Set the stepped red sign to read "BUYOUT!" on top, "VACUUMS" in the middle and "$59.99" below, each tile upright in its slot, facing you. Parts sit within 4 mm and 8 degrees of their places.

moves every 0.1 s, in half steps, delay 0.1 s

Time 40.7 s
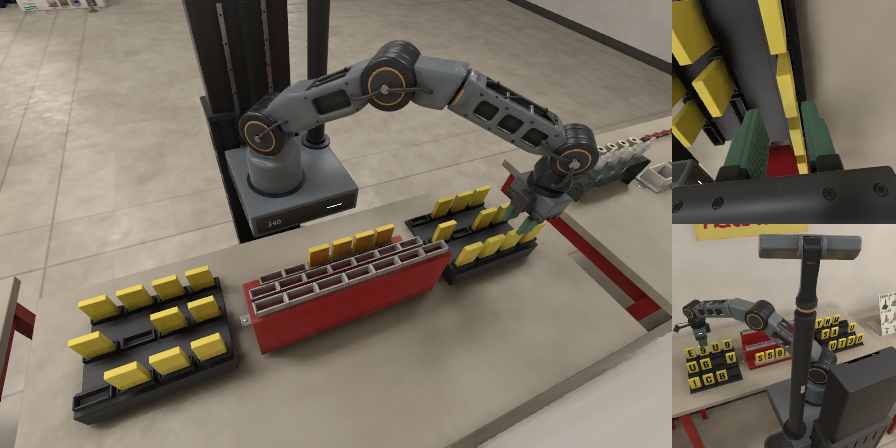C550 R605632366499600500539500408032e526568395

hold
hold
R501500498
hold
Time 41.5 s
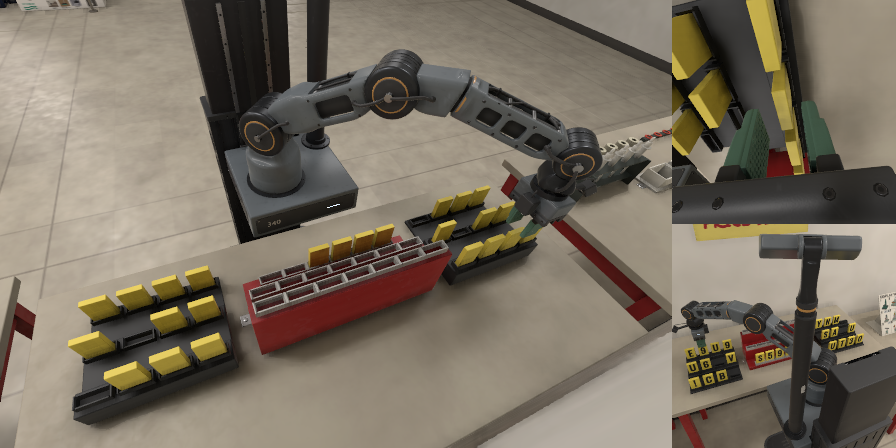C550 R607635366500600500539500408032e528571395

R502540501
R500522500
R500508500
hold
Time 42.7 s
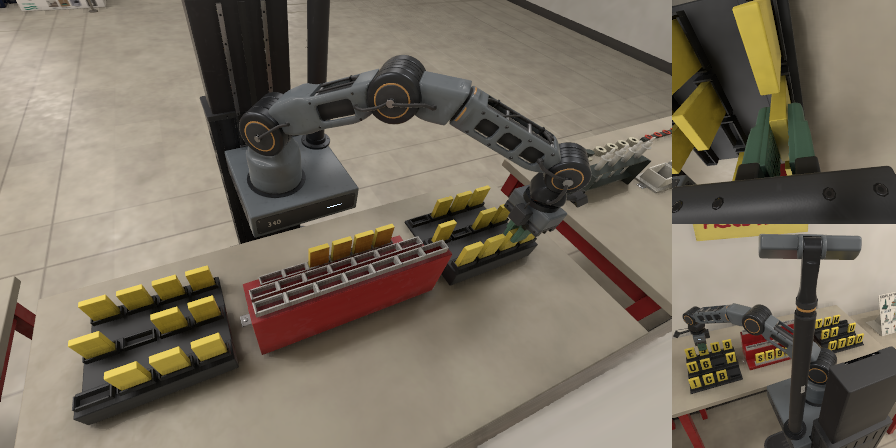C550 R607640366500600500539500408011e529573394

R497426501
R487414499
R473416495
R450434491
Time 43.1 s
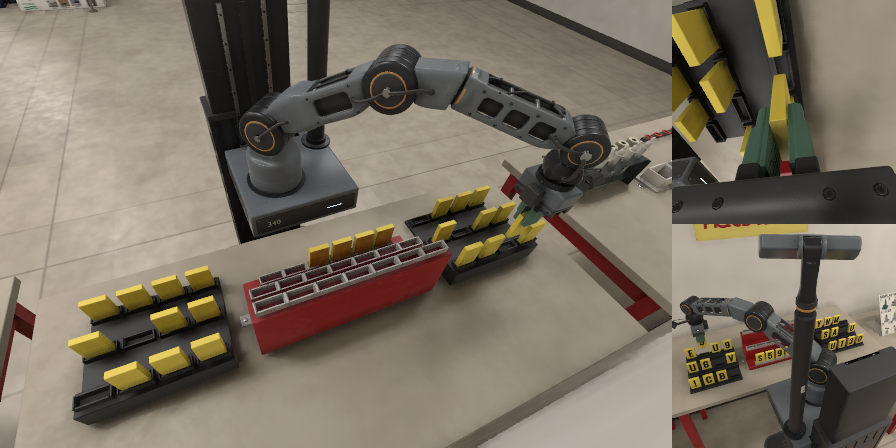C550 R606625366500600500540500408011e527569395

R427460489
R406482486
R394496486
R388504484
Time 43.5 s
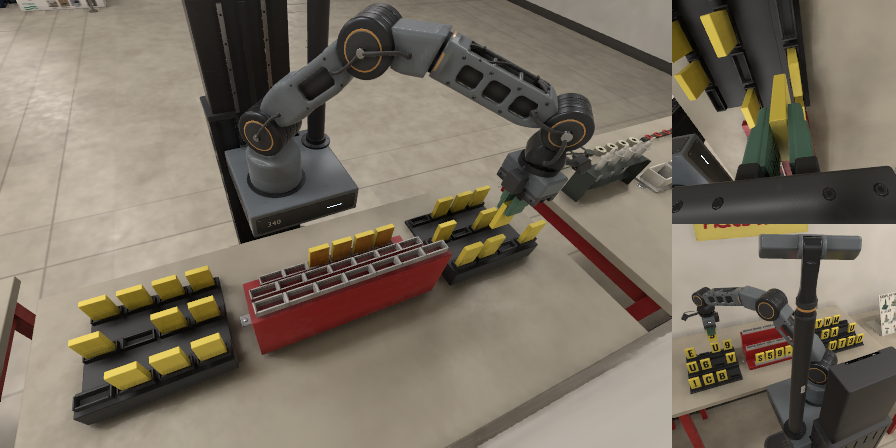C550 R589618363501600500539500408011e515554397

R386504483
R386504483
R386506483
R388506484
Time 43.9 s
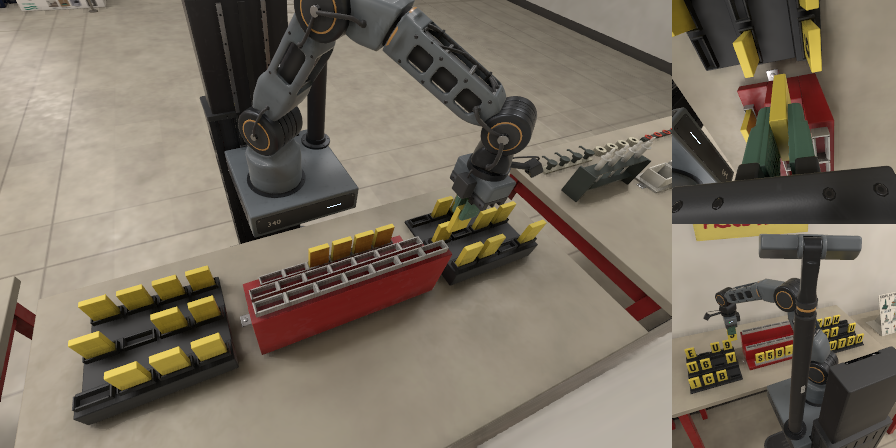C550 R565619360501600500539500408011e497542400

R388504484
R386504483
R386506483
R388506481
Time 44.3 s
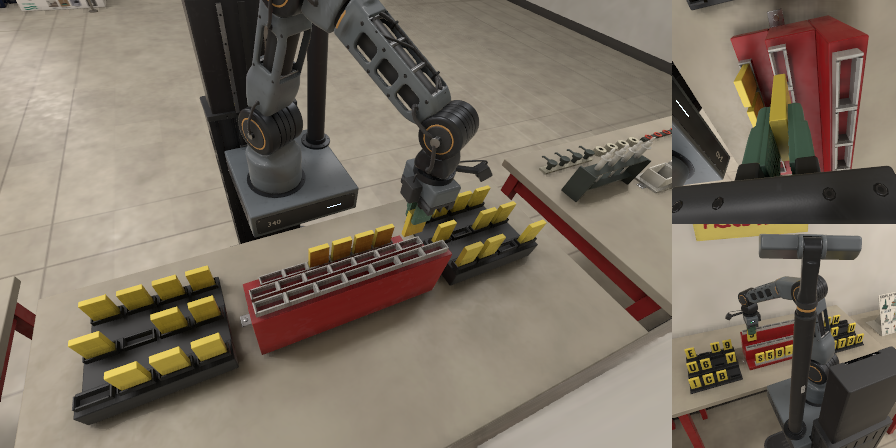C550 R541620357501600500539500408011e482536404

R388504481
R388504481
R386506483
R386506483
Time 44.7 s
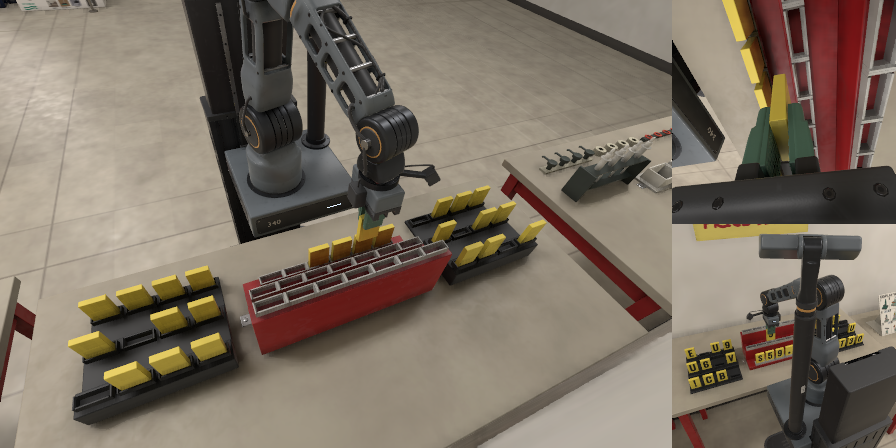C550 R517621353501600500539500408011e471533411

R388504481
R392508482
R400514484
R419528487
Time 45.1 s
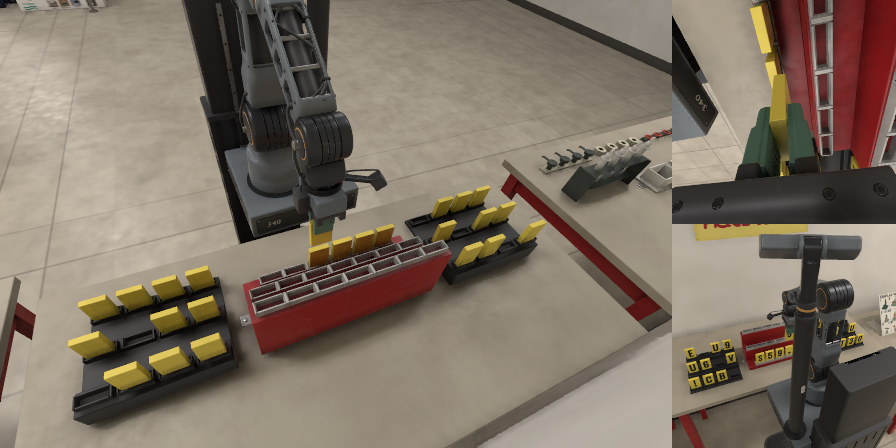C550 R494623350501600501539500408011e465532418

R442544488498500503500
R468560490
R487570495
R497564498
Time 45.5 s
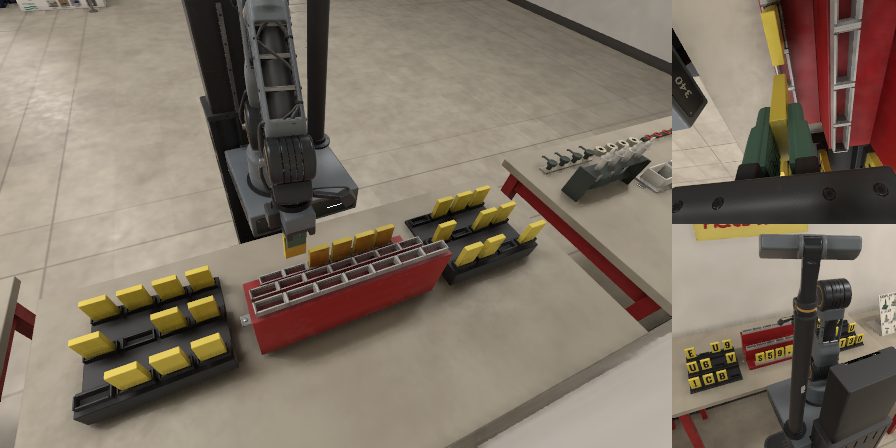C550 R484633348500600500539500408011e465532415

R498550499500500500500
R500528500
R501510498
hold
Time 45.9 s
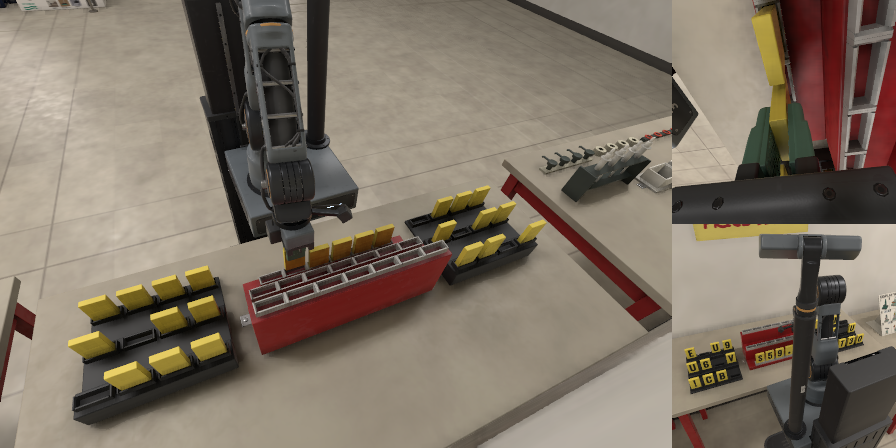C550 R484642348500600500539500408011e467533407

hold
R501508498
R503518499
R502524501
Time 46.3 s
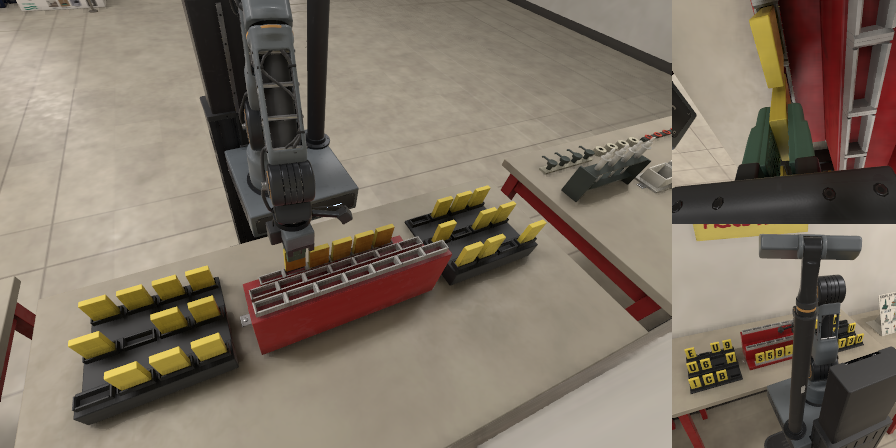C550 R484643348500600500539500408011e468533407

R500524500
R500522500
R500520500
hold
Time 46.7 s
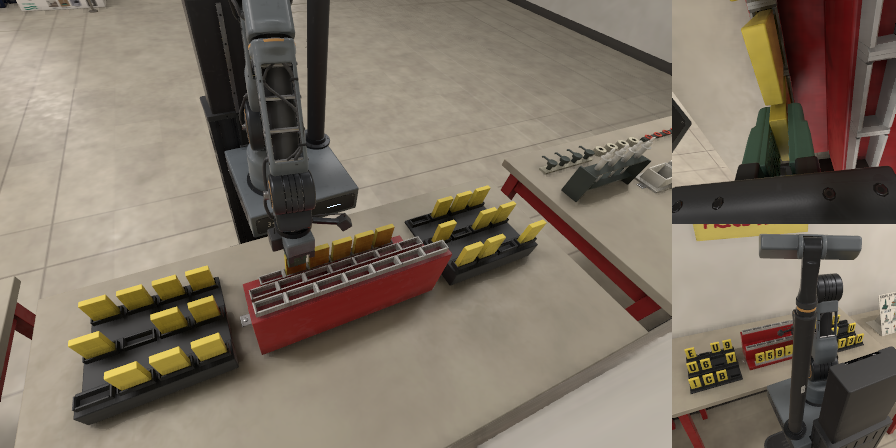C550 R484648348500600500539500408011e469534402

hold
hold
R500502500500500500510
R500502500500500500508
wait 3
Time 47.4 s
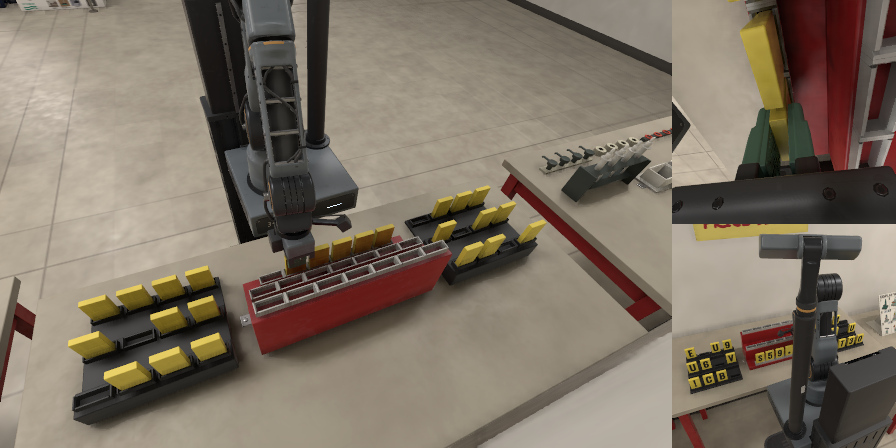C550 R484649348500600500539500408013e469534401

hold
R500498500500500500513
R500488500
R500476500
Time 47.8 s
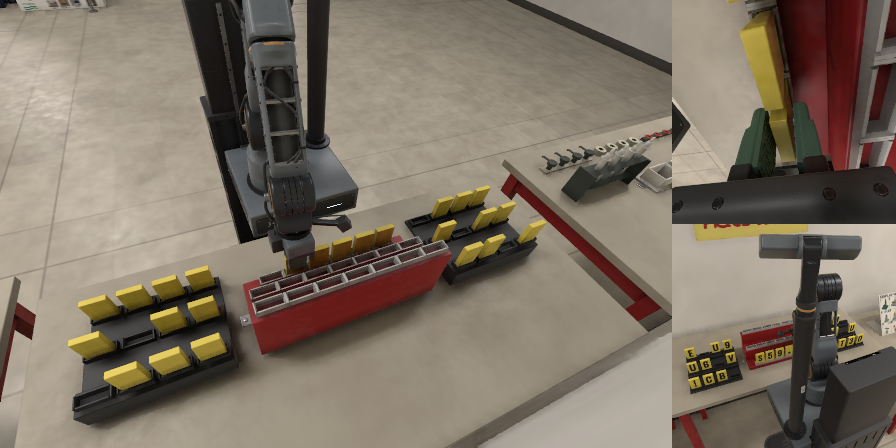C550 R484649348500600500539500408019e469534401

R503454499
R509438501
R528434503
R549438504
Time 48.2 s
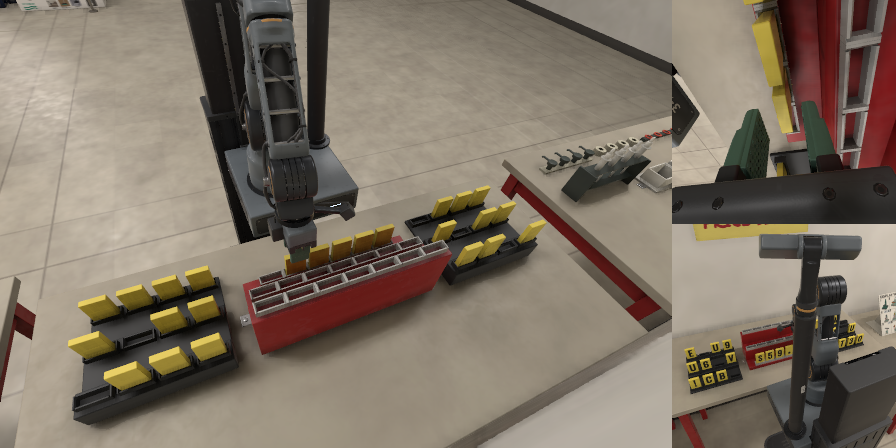C550 R485638348500600500539500408032e467533409

R572452504
R588466504
R600476504
R604478506
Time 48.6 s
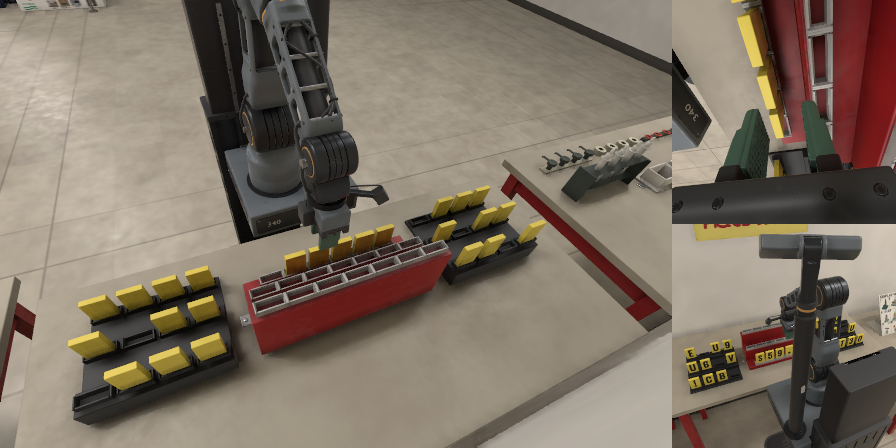C550 R501629349500600500539500408032e467533413

R606478506
R606478506
R604480506
R605482507
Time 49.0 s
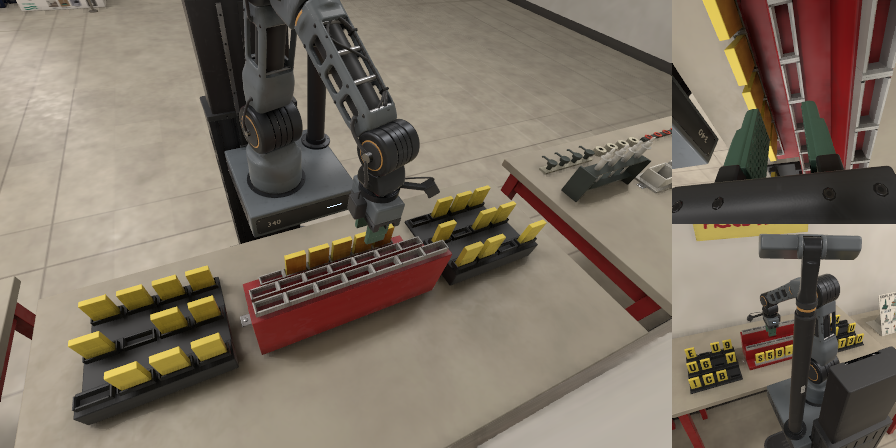C550 R523624351499600500539500408032e473533408

R606486506
R606490506
R605492505
R605496505
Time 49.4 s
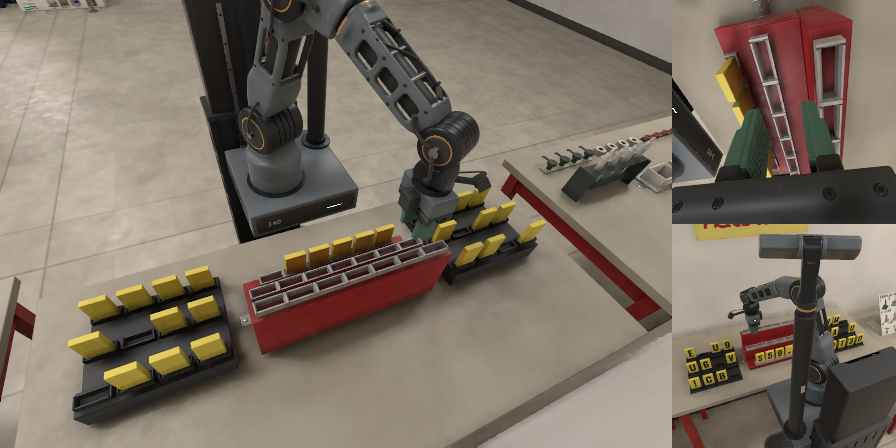C550 R545621352499600500539500408032e484536402

R605508505
R599520506
R588534504
R580546503
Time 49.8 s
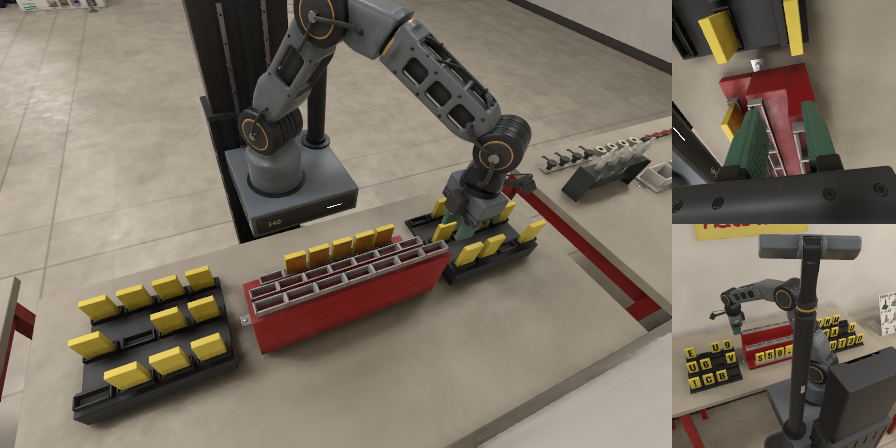C550 R566623353499600500539500408032e498543397

R563550503
R546544502
R523526500
R507510500
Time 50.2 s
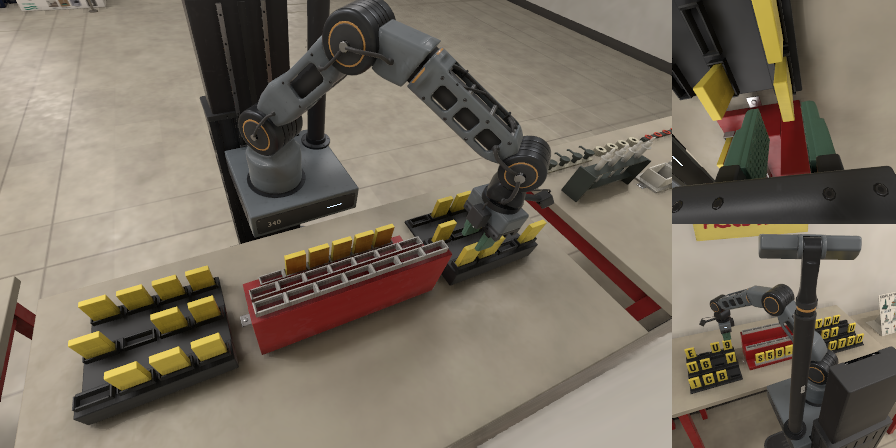C550 R578632354499600500539500408032e509551393

hold
hold
R500520500
R500540500500500500482
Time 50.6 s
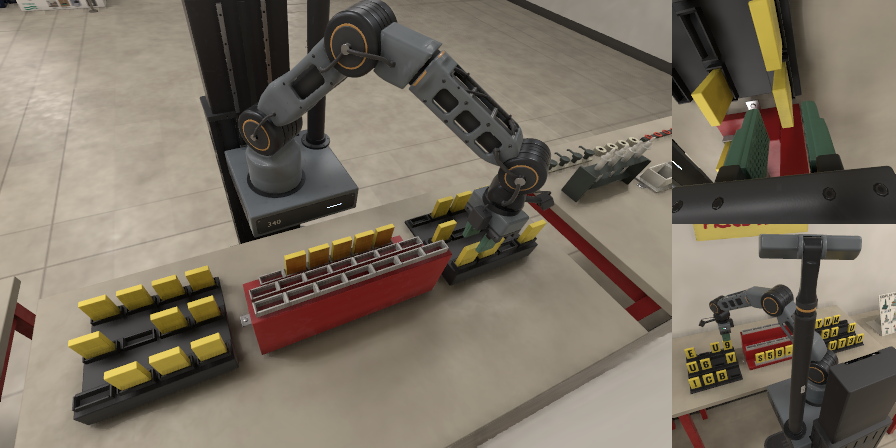C550 R579633354500600500539500408032e510552393

R500548500
R498540499
R498522499
R500508500
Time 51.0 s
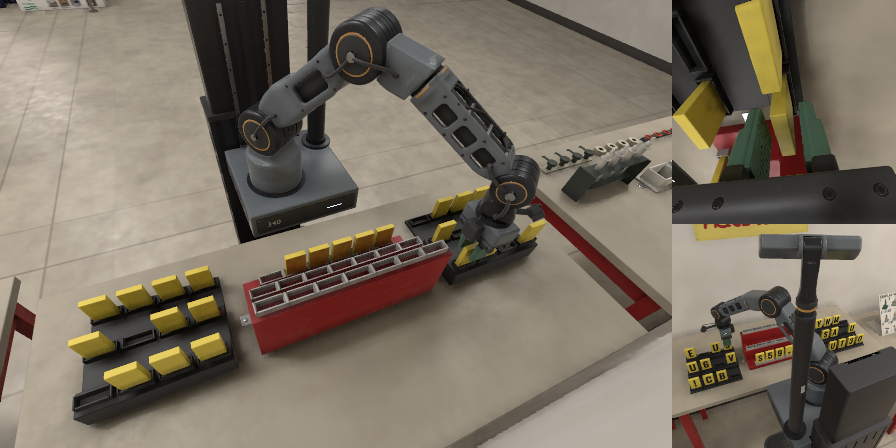C550 R578642354499600500539500408023e512554391

hold
R500500500501500498486
hold
R500500500500500500500
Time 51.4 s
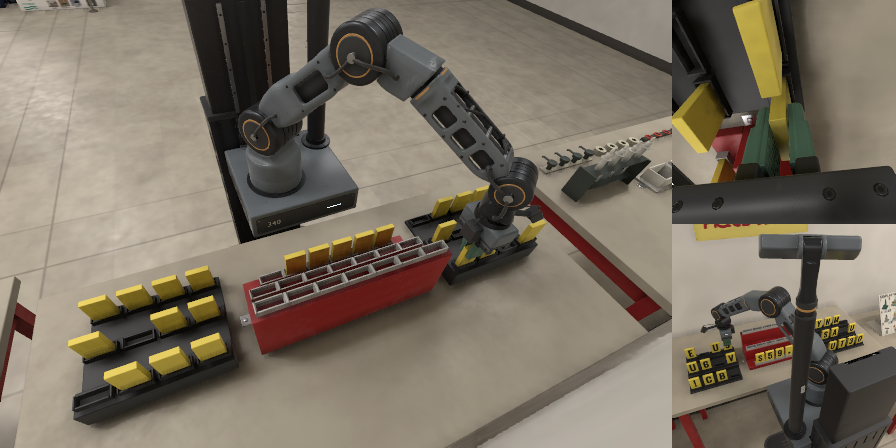C550 R579642354500600500539500408011e512554391

R500500500
R500498500
R500488500
R498472499
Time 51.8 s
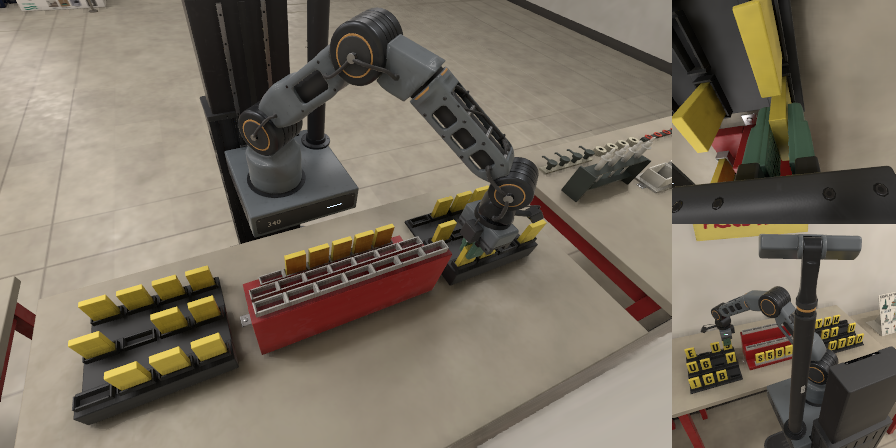C550 R579642354500600500539500408011e512554391

R497448501
R494428499
R485412498
R469406498
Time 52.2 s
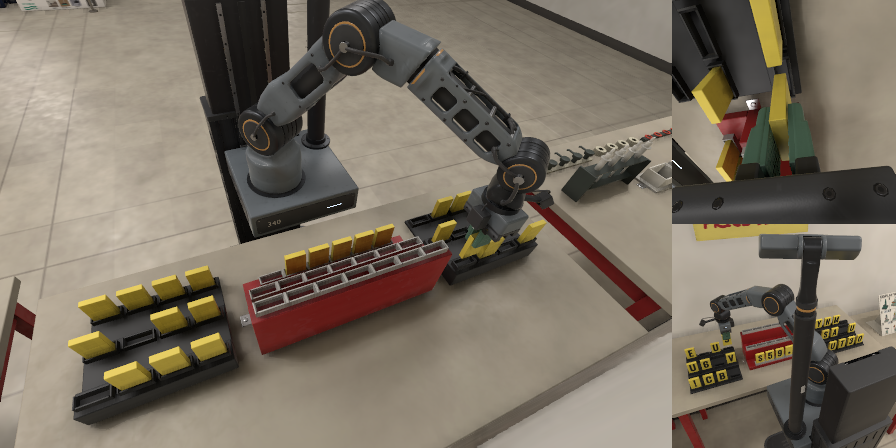C550 R578630354500600500539500408011e509551393

R449408495
R434424493
R421448492
R407470491
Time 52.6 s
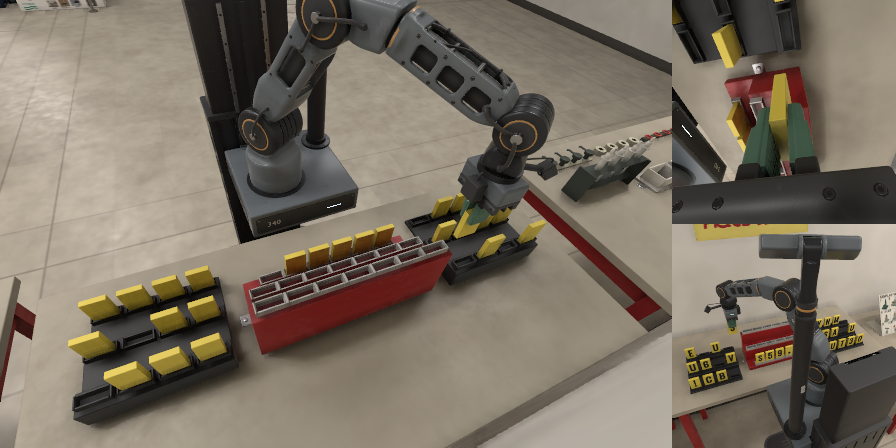C550 R567612353501600500539500408011e498543397

R397492489
R392508489
R391516488
R389518487
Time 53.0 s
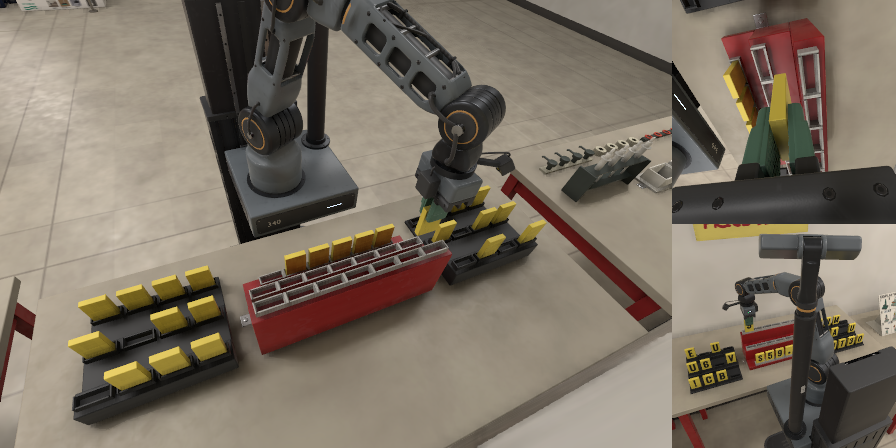C550 R545611350501600500539500408011e484536402

R386520488
R390520490
R388518489
R391518488
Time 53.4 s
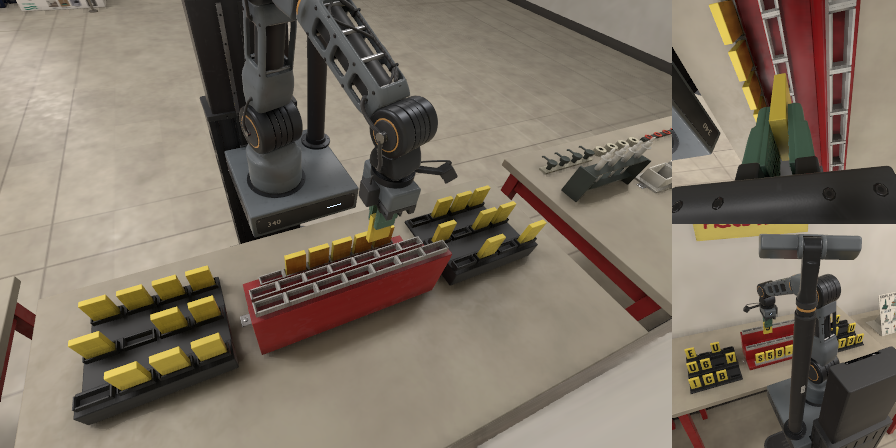C550 R522615348501600500539500408011e473533408

R389518487
R388520489
R388520489
R391520488
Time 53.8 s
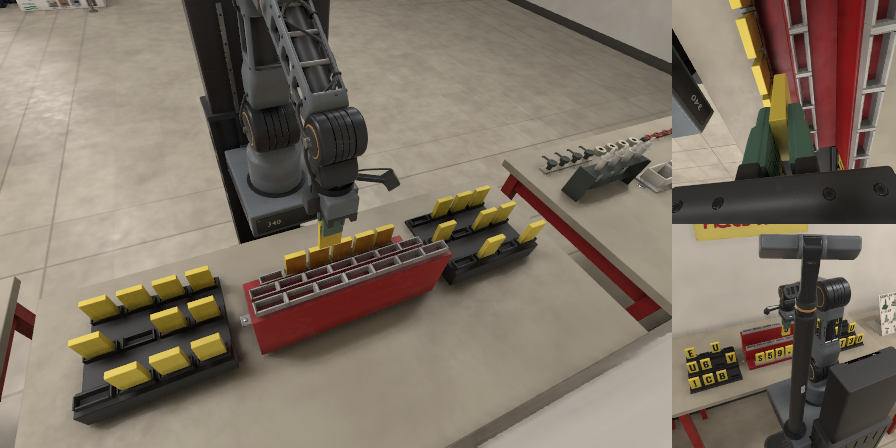C550 R498618346501600500539500408011e466532415

R395522488
R401526490
R422538490
R444552492
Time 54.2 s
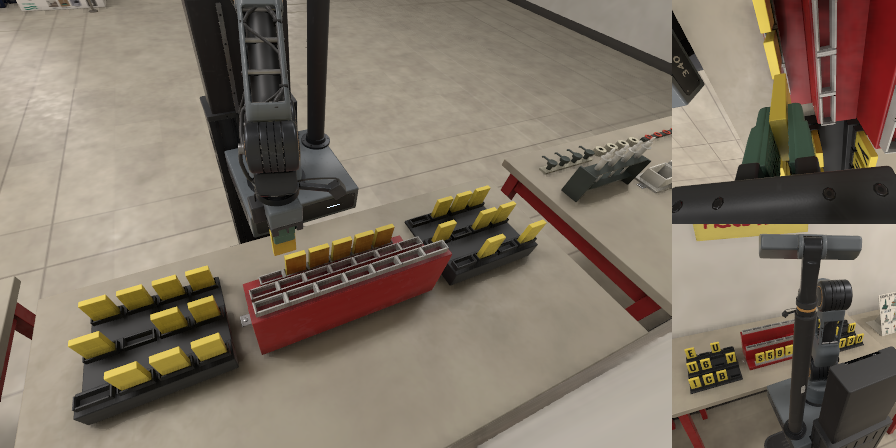C550 R477623344501600500539500408011e465532417

R468566495
R485572498
R496564500499500502500
R500550500
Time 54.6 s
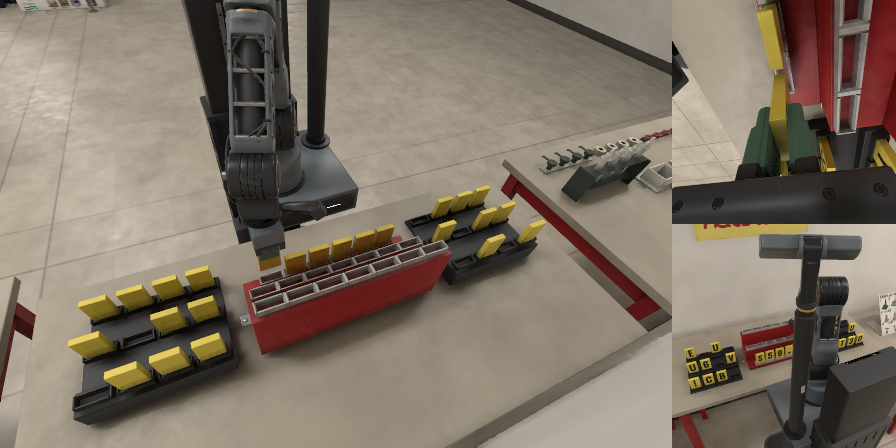C550 R471637343501600501539500408011e465533409

R500528500
R500510500
hold
hold
R500510500
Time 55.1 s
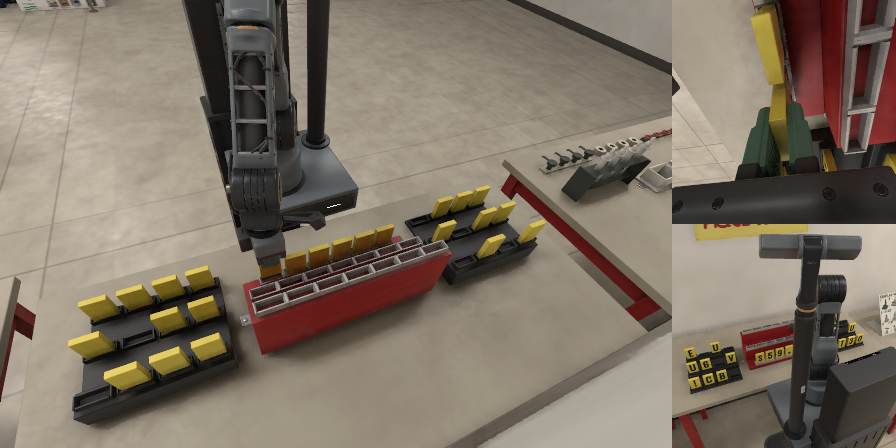C550 R471642343500600500539500408011e466534404

R500520500
R500524500
R500524500
R500522500
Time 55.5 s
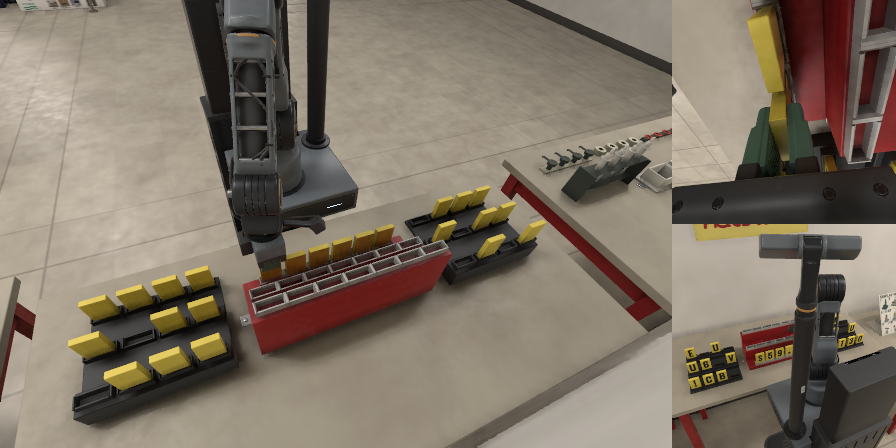C550 R471645343500600500539500408011e466534401

R500520500
hold
hold
R500502500500500500510
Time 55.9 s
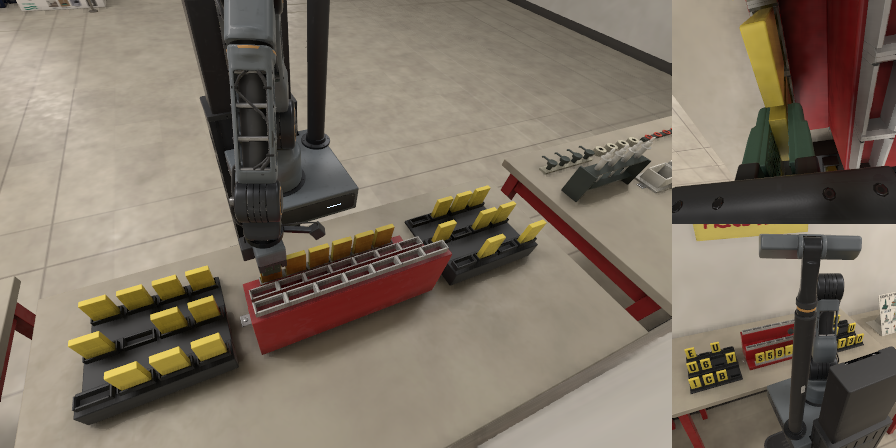C550 R471649343500600500539500408011e466535398

R500502500500500500508
hold
hold
hold
hold
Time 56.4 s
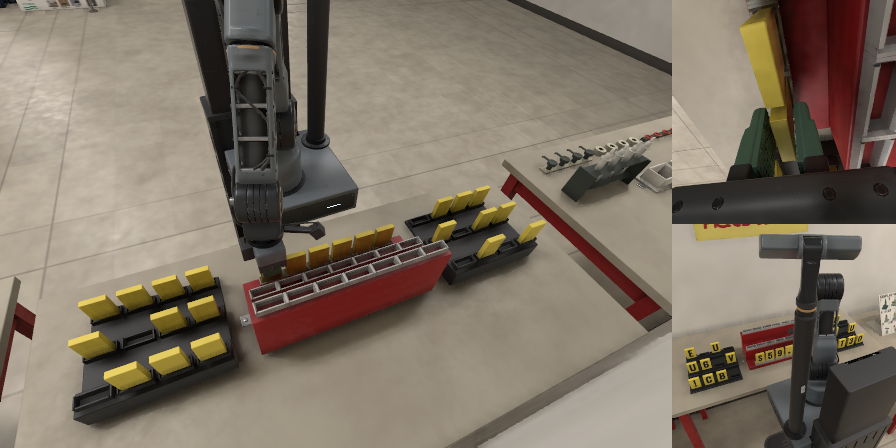C550 R471649343500600500539500408021e466535398

R500498500500500500513
R501488498
R501474498
R503456502
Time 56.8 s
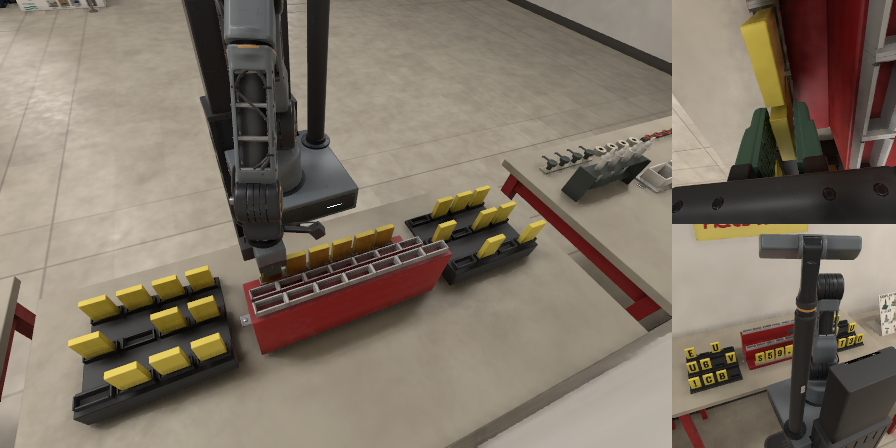C550 R471648343500600500539500408019e466535399

R511442504
R530440509
R552452515
R574472524
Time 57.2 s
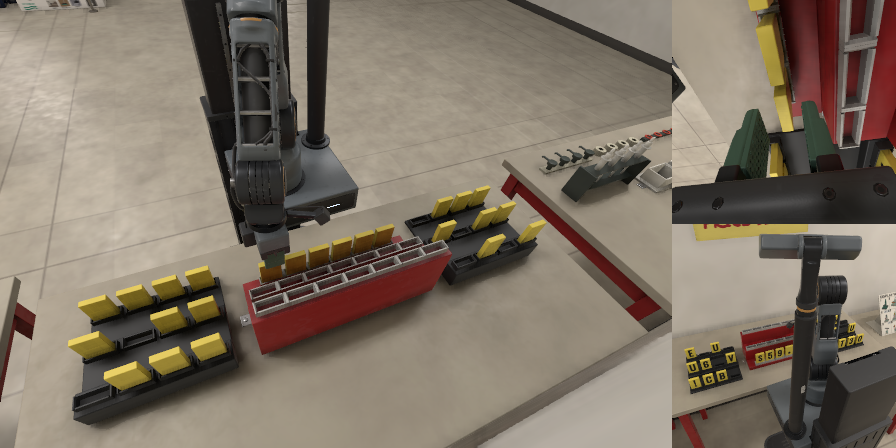C550 R474637344500600500539500408032e466533408

R590490529
R601500530
R604504532
R606506533
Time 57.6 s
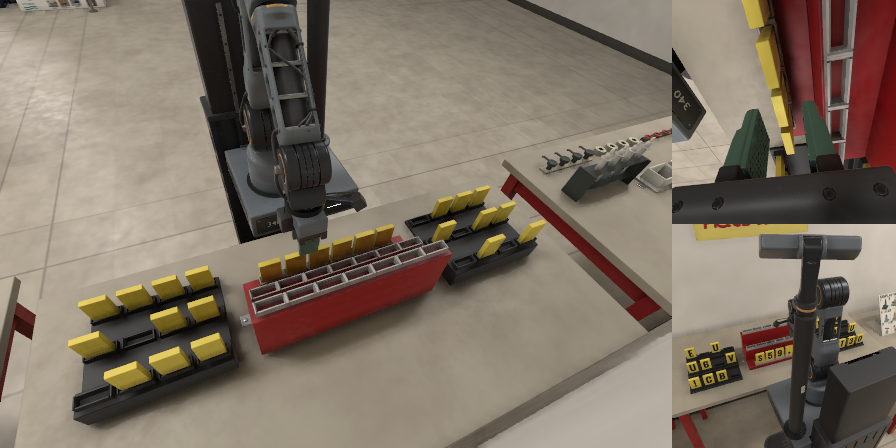C550 R492634349499600500539500408032e467533412

R604506532
R606506533
R607504532
R606504533
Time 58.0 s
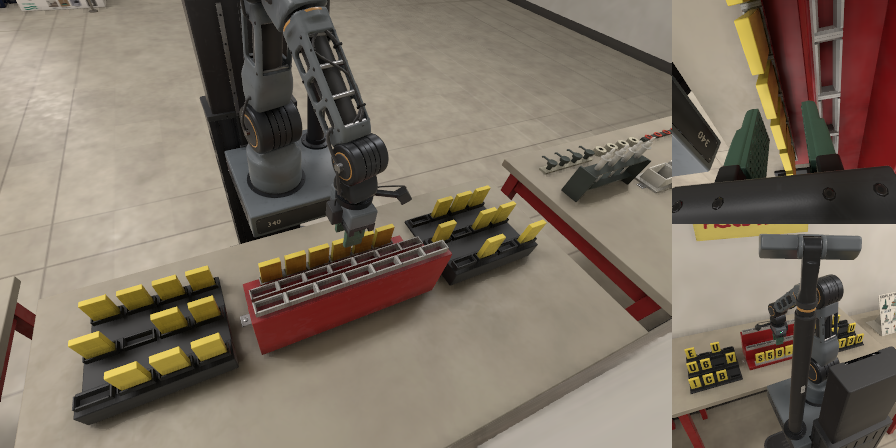C550 R514635356499600500539500408032e472533409

R606506533
R606506533
R605506531
R605504531
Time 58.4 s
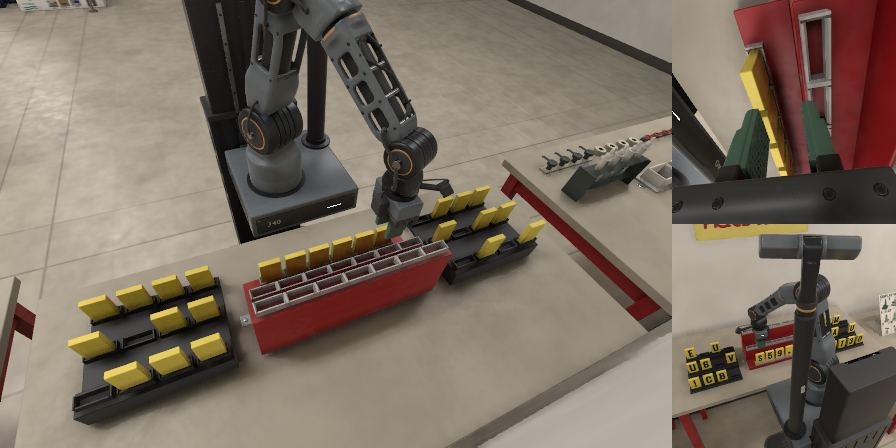C550 R536635363499600500539500408032e482535405

R604506532
R603506531
R595506529
R579508524
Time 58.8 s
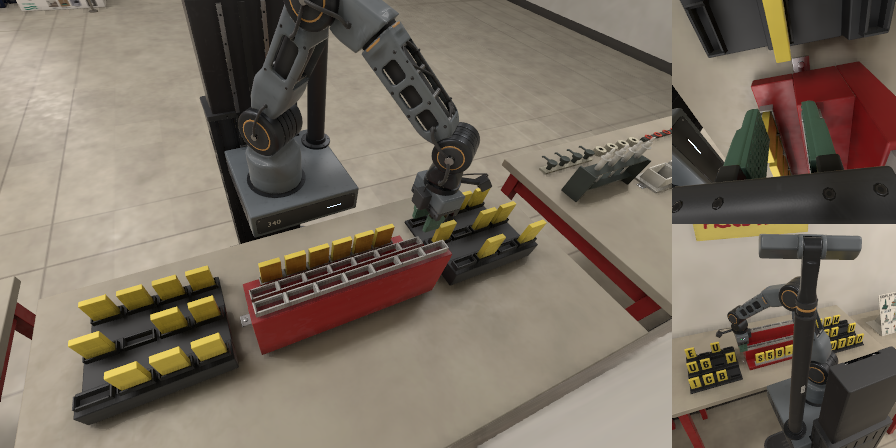C550 R557636370499600500539500408032e494540403

R557508518
R533506508
R512504503
R502500501501500498500
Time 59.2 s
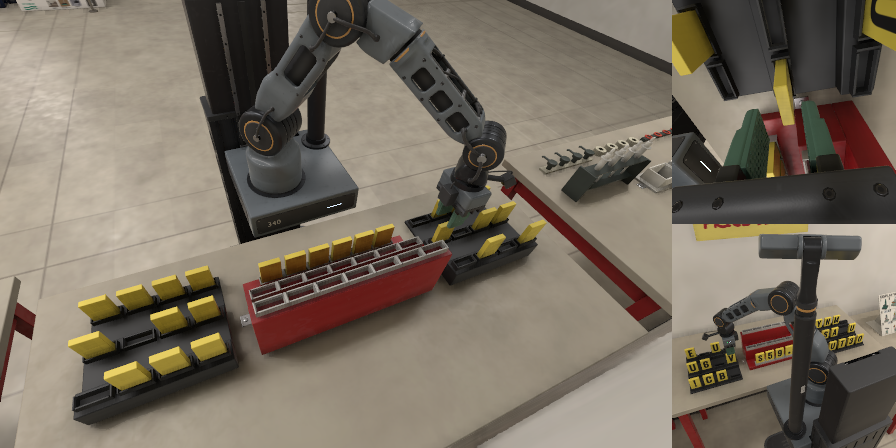C550 R570637373499600500539500408032e503544402

hold
R498504499
R499522497
R499538497500500500482
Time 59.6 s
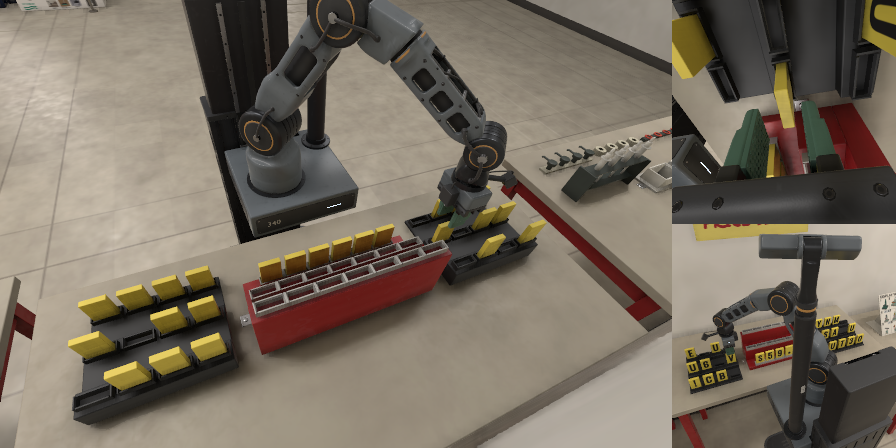C550 R570638374500600500539500408032e503544402

R501544498
R500540500
R500524500
R500508500
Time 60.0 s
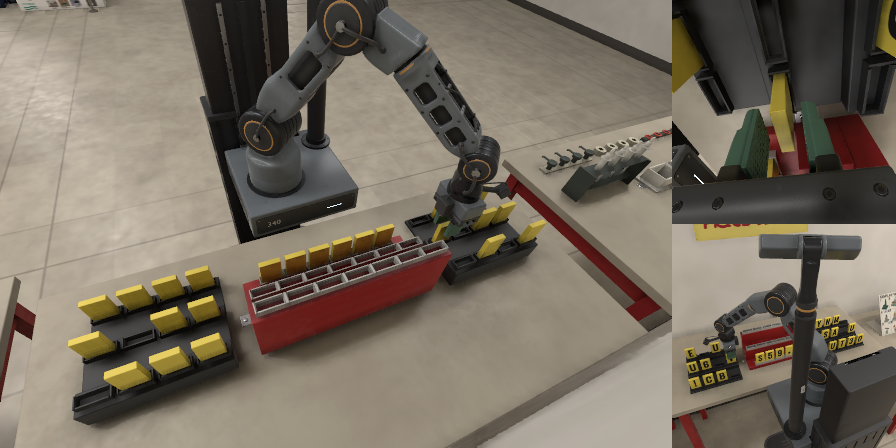C550 R570646373500600500539500408027e506547400

hold
R500500500500500500486
hold
hold
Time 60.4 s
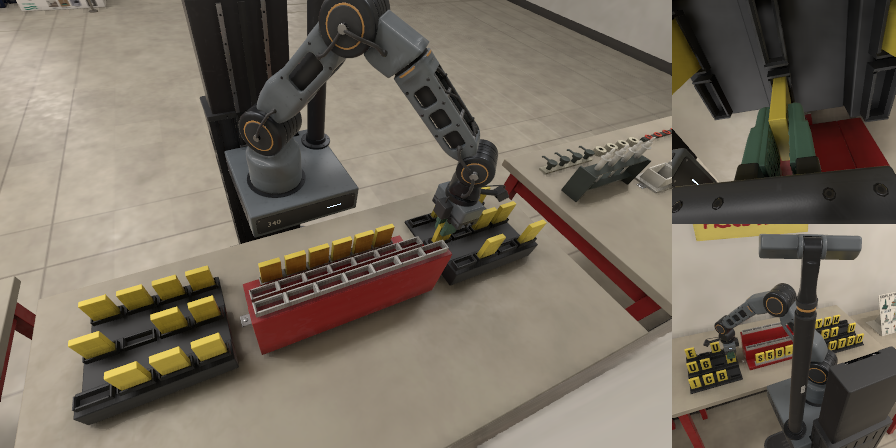C550 R570647373500600500539500408012e507547400

hold
R500498500
R500490500
R498476499
R497456498
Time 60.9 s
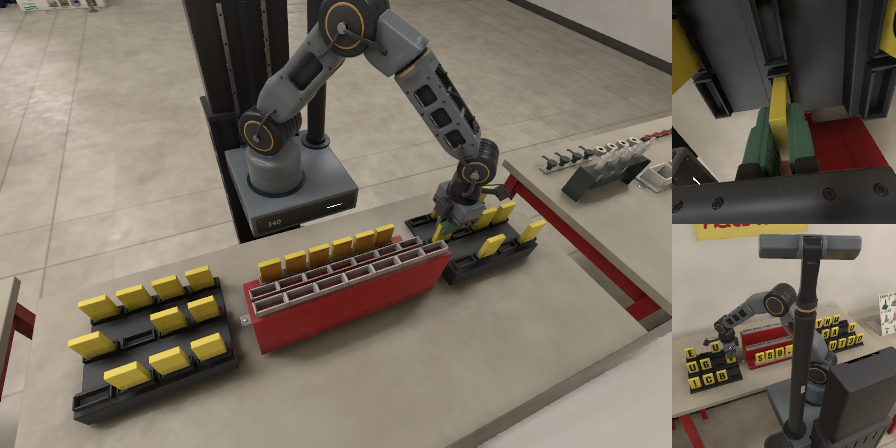C550 R570646373500600500539500408011e507547400

R493440496
R483430490
R467430480
R449446469
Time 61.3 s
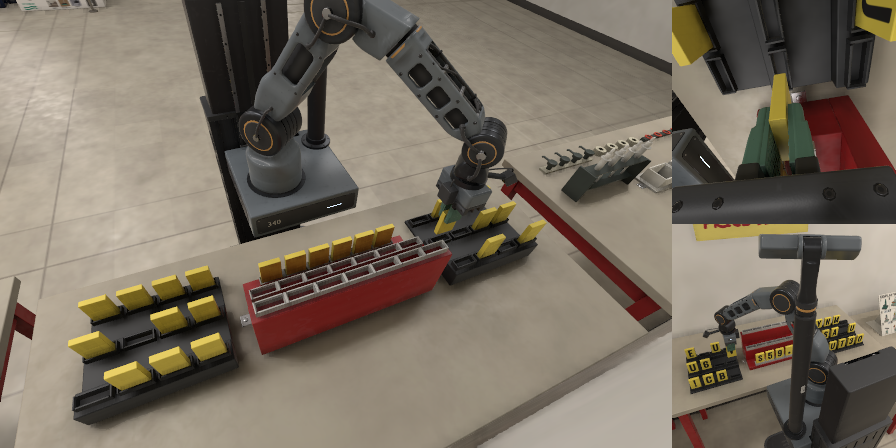C550 R568633372500600500540500408011e501543402

R434462458
R427480454
R429490455
R438500463
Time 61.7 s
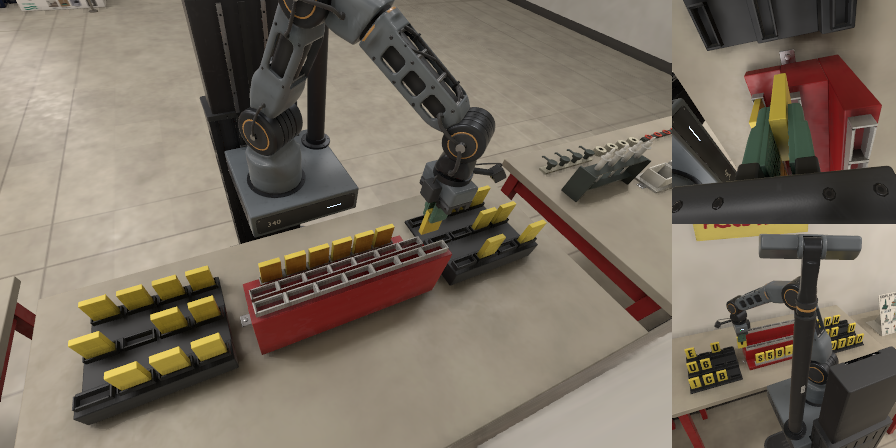C550 R554626363500600500539500408011e490538403

R452504471
R473504484
hold
hold
